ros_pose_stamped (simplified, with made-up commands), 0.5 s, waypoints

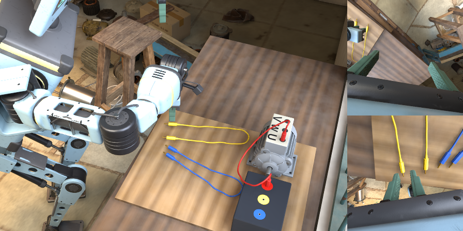R 530 -167 76, -2 -1 -100, -10 -100 1, 23. L 517 67 346, 0 0 -100, 0 100 0, 110. Base. Camera 437 -1160 1096, 7 69 -72, 99 -10 0
right_pose: {position: {x: 0.5299, y: -0.1667, z: 0.0759}, orientation: {x: 0.999, y: -0.048, z: -0.010, w: 0.003}}
right_gripper: {position: 0.0235}
left_pose: {position: {x: 0.5171, y: 0.0671, z: 0.3455}, orientation: {x: 0.000, y: -1.000, z: 0.000, w: 0.000}}
left_gripper: {position: 0.1100}
base: {forward: 0.0000, left: 0.0000, turn_left: 0.000}

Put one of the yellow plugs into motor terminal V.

right_pose: {position: {x: 0.5355, y: -0.1587, z: 0.0263}, orientation: {x: 0.996, y: -0.088, z: -0.003, w: 0.004}}
right_gripper: {position: 0.0265}
left_pose: {position: {x: 0.5173, y: 0.0672, z: 0.3452}, orientation: {x: 0.000, y: -1.000, z: 0.000, w: 0.000}}
